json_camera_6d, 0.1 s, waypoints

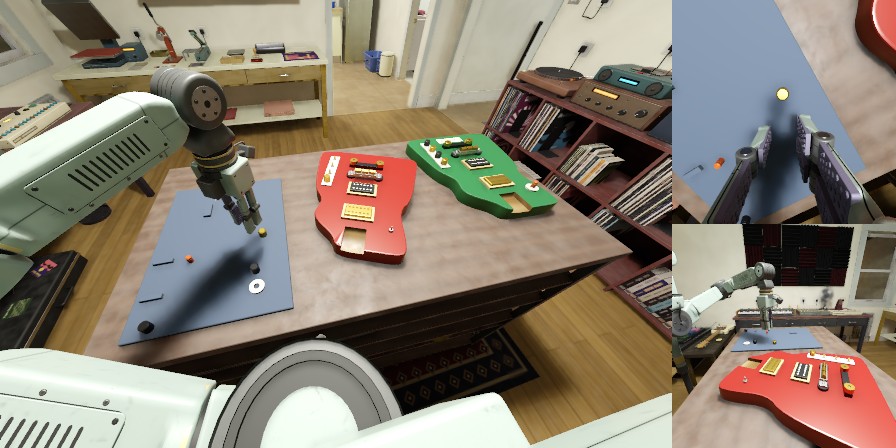R -201 -11 494, 0 66 75, 94 26 -23, 28. Base. Head -14 48. Camera 466, 0 -67 -74
{"arm": {"position": [-0.201, -0.011, 0.494], "rotation": [0.343, -0.707, 0.619, 0.939, 0.258, -0.225], "gripper": 0.028}, "base": [0.000, 0.000, 0.000], "head": [-0.243, 0.838]}

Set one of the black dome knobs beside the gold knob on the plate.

{"arm": {"position": [-0.217, 0.007, 0.478], "rotation": [0.343, -0.696, 0.631, 0.939, 0.253, -0.232], "gripper": 0.028}, "base": [0.000, 0.000, 0.000], "head": [-0.229, 0.838]}
